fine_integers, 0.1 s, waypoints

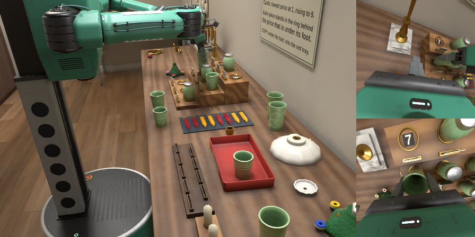R 596 191 906, 17 0 -99, -1 -100 -1, 56. L 560 358 944, 66 -26 -70, -9 -96 27, 0. Base. Camera 295 -1222 1313, 10 89 -46, 99 -14 -6
59553,19150,90567,-31244,213,-2685,5623,55993,35761,94403,26636,232,10339,0,0,0,0

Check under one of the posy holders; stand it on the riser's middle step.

59668,19368,90004,-31243,215,-2674,4619,56010,35787,94383,26778,278,10266,97,12,88,7
